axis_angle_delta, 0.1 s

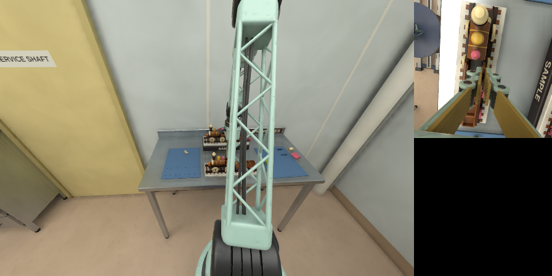R 338 -557 1040, 0 0 -100, 63 -78 0, 5. Base. Camera 31 138 1691, 48 -67 -57, -81 -58 0

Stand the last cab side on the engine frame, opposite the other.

position: 0.0 0.0 -0.2; rotation: -0.86 0.51 0.01 0.1; gripper: 0.0
base: 0.0 0.0 0.0
